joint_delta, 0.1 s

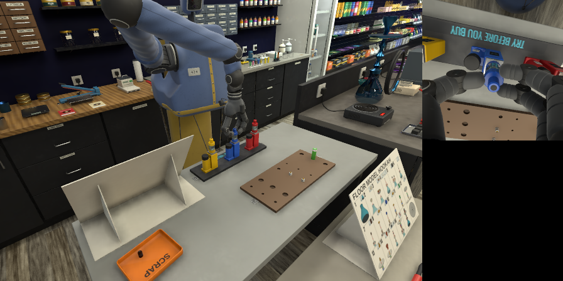R joints 118 22 -115 130 -63 11 85, 543 -29 137, -1 0 -100, -35 94 0, 17, tips 0 -22 158, 15 18 160, -15 16 160. Torso joints 687. Base. Camera 1379 -538 640, -80 37 -48, 44 89 -5

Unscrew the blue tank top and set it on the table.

R509496490501511503261486t500505498i500495498m500495498 B500500500
